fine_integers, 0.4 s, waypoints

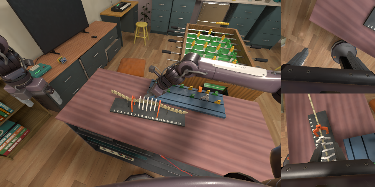R 548 -99 174, 28 46 -84, 85 -52 0, 32. L 471 367 266, 0 0 -100, 0 -100 0, 110. Base. Head -7 50. Camera 133 -7 676, 64 -7 -77, -11 -99 0
54798,-9860,17441,-24249,-13619,-7103,3205,47149,36712,26555,31402,6,-37,11000,0,0,0,-1136,8691

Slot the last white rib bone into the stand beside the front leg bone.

54349,-22092,17420,-27499,-8241,-7958,3205,47147,36622,26587,31410,8,-45,11000,8,13,3,-1136,8691
